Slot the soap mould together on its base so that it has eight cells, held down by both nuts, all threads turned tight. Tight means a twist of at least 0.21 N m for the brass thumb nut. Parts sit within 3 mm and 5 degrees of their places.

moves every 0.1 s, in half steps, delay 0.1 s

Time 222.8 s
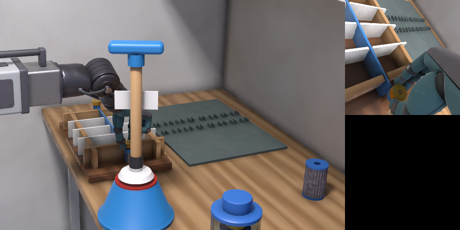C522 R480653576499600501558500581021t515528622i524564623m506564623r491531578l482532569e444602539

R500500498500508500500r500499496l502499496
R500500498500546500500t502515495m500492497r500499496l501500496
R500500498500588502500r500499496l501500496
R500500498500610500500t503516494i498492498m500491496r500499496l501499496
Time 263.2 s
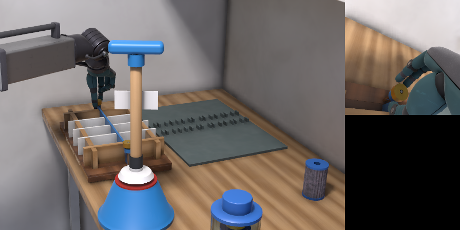C522 R450653649499600500507500600034t515523622i524571623m506572623r491531577l482532569e436602601

R500498500502608498500r500500501
R502496500503574496500
hold
hold
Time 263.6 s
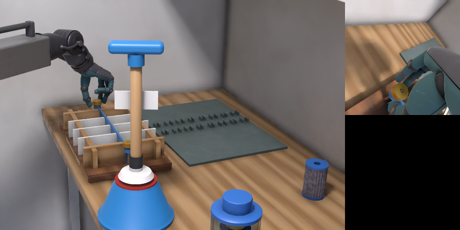C522 R449653649499600501568500573033t515523622i524571623m506572623r492531578l482532570e420602604

R502500500500500500500
hold
hold
R504500499500502500500t500502500m500498500
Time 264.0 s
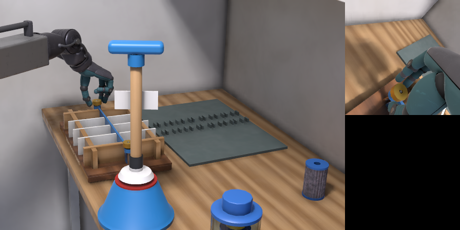C522 R450653649500600501570500572033t515523622i524571623m506572623r492531579l482532570e419602605

R506500499t500505500i500496500m500495500
Rm500495500
Rt500505500i500496500m500495500
Rt500499500i500495500m500495500
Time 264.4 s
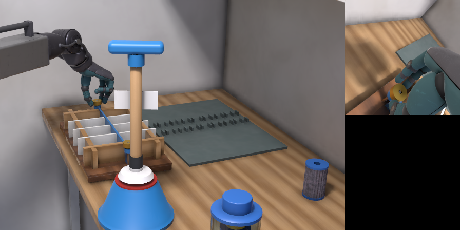C522 R450653649500600501571500571027t515527622i524569623m506568623r492531579l482532570e420602605

Rt500499500m500495500
Ri500495500m500494500
Rt500502500i500499500m500498500
Rt501510497i499496499m500495497r500500498l501500499
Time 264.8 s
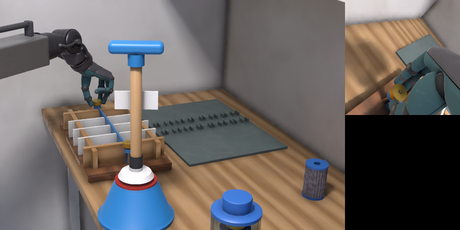C522 R450653649500600501570500571023t515526622i524564623m506563624r492531579l482532570e420602605

Rt502520493i498491497m499491495r500499496l501499496
Rt503528489i498486496m499485493l502499496
Ri498486496r500499496l502499496
R502498498500506500500i498486496r500499496l502499496
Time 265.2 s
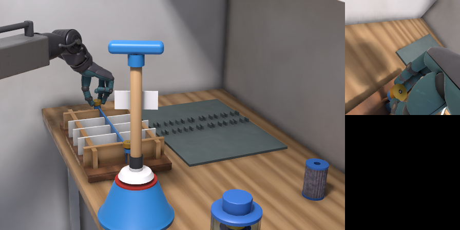C522 R450653649500600501570500571019t514529621i524563623m506563623r492530576l482532567e420602605

R502498498500542500500r500499496l501499496
R502498498500586502500t504526489r500499496l501499496
R502498500500612500500i497486496r500499496l501499496
R502498498500614498500t509526489m499484492r500499496
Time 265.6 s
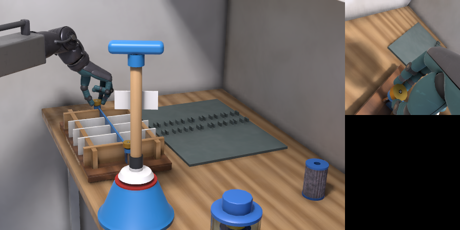C522 R450653649499600501588501548018t510530621i524562622m506563623r492529572l484530562e415602610

R502496498500576498500t513526489m499483492r500499496l500500498
R502496498500532498500t515526489r500499496
R503498496500508500500
Rt515526489r500500497l500501499
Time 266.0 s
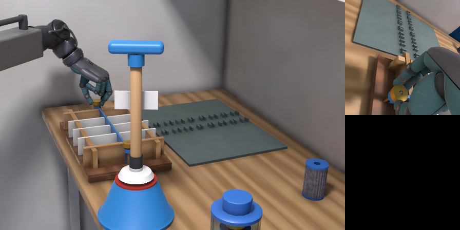C522 R450653650501600501600499496017t508530621i524561622m506563623r492528568l484530559e411602623

Rt512521492i497490497m500487495
Rt504508498i499496499m500495498r500500499
Rt499500500i500501500m499500500r500500501l500499501
Rt499500500m499501500l500499501
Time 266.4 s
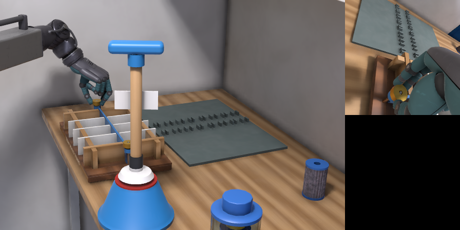C522 R450653650501600501600499495018t509530621i525562623m507563623r492528566l483531557e411602623

Rt499500500
Rt500500499i500500499m500501500
Rt500498499i500502500m500503500
Rt502494499i500507500m500506499r500501503l500500502
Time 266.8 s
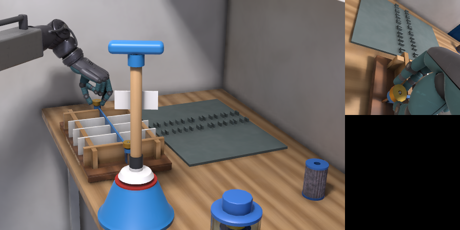C522 R450653649500600501600500495023t508527621i525564622m506565623r492528567l483530558e411602623

Rt505493500i499510500m501508499r500500503l500500505
Rt505495501i499507500m501506500r499503506l499502509
Rt504498501r499501504l499503507
Rt503500501r499501503l500502507
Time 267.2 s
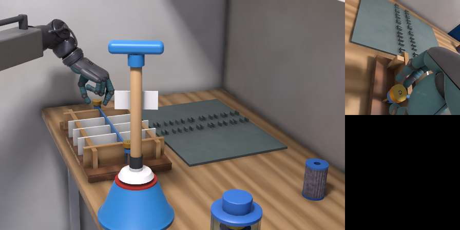C522 R450653649500600501600500495037t513521621i524573622m506573623r492530573l482531565e411602623

Rr500501503l500501505
Rt501501500r500501503
Rr500501502
hold
hold
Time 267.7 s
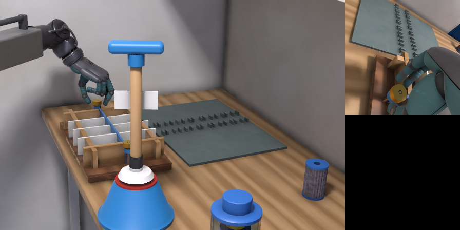C522 R450653649500600501600500495036t515522622i524573623m507573623r492531578l482532570e411602623

hold
hold
R502500498
R504500499
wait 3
Rt500501500i500499500m500499500
Rt501505499m500497499
R500492498
R500478498500498500500t500499500i500503501m500502500
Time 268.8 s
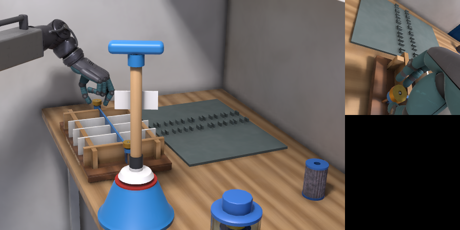C522 R450653649500600501600500495033t515524621i524572623m507571623r492531578l482532570e411602623

R500464498503492494500t500492501i500506501m500507501
R500460498506484487500t500490501i500507500m500509501
R499462496508476483500
R499464496511472481500t500496500
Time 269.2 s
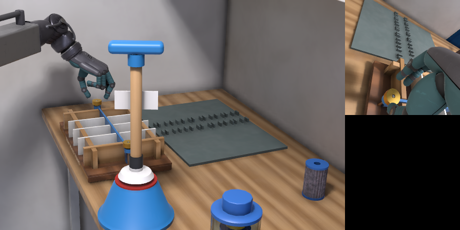C522 R450647649505600503600495501043t515519622i524578623m507577623r492531578l482532570e409598621

R499466496511470479500
R499468496511472477500
R499470494511472477500
R499472494511470477500
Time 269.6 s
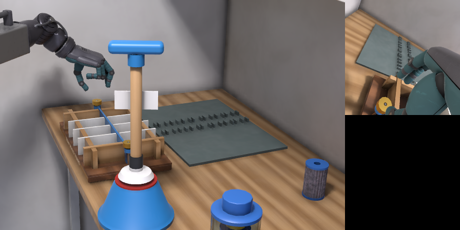C522 R450640649518598512596480520049t515515622i524580623m507580623r492531578l482532570e404597611

R499472494511470479500
R497474494511470479500
R497474494513470480500
R499474492513472478500
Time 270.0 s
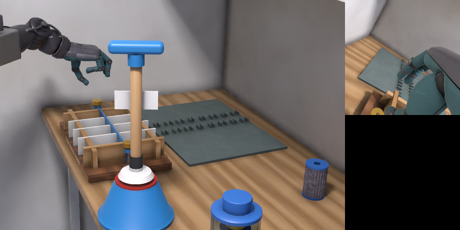C522 R450634649529593524585464537050t515515622i524580623m507580623r492531578l482532570e402598600

R499474492511472479500
R497474490511470479500
R496474487511470479500
R494476483511470479500
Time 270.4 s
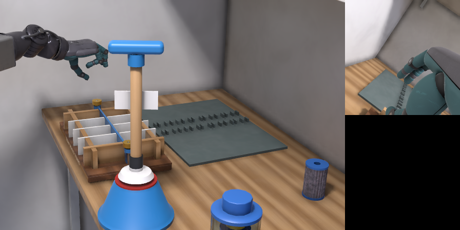C522 R449627647537584540567446552050t515515622i524580623m507580623r492531578l482532570e402600587

R491482479511470479500
R486490472511472479500
R486496472510478483500
R493500479507486491500
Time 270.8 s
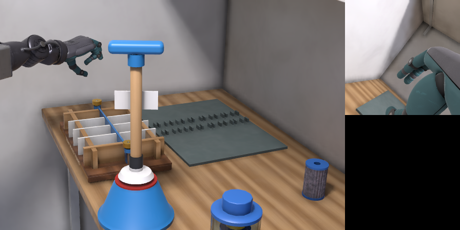C522 R446624644539576552548435558050t515515622i524580623m507580623r492531578l482532570e403603578

R497500490503492494500
R501502496500496498500
hold
hold
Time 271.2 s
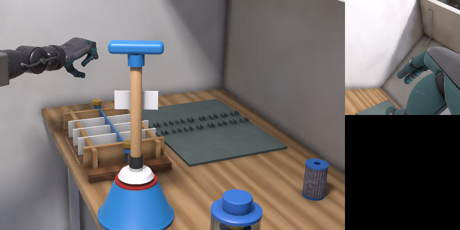C522 R445624641539572557541430559050t515515622i524580623m507580623r492531578l482532570e403605573

hold
hold
hold
hold
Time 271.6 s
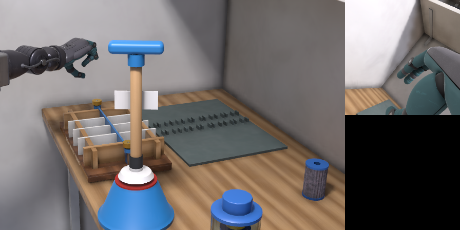C522 R445624641539572557541431559050t515515622i524580623m507580623r492531578l482532570e403605573

hold
hold
hold
hold
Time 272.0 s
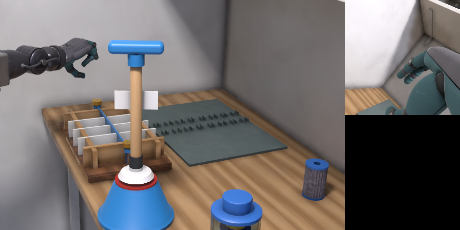C522 R445624642539572557541431559050t515515622i524580623m507580623r492531578l482532570e403605573

done
